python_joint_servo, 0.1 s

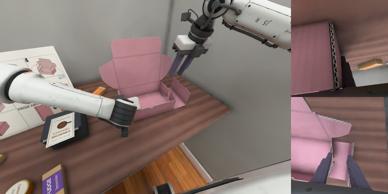R joints 110 53 -88 97 -84 90 -141, 528 -255 151, 30 10 -95, 12 -99 -6, 40. L joints 106 9 -116 114 -132 85 -59, 523 27 20, 78 10 -62, -12 99 1, 9. Torso joints 212. Base. Head -13 43. Camera 150 -19 387, 71 -16 -68, -22 -97 0
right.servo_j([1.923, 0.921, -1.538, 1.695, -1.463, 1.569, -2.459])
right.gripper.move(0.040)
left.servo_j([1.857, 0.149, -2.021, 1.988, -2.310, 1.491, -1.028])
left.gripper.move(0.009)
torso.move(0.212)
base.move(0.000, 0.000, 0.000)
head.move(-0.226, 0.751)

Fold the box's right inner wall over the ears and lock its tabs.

right.servo_j([1.891, 1.008, -1.538, 1.772, -1.508, 1.502, -2.464])
right.gripper.move(0.049)
left.servo_j([1.836, 0.114, -2.066, 1.991, -2.378, 1.529, -0.971])
left.gripper.move(0.000)
torso.move(0.211)
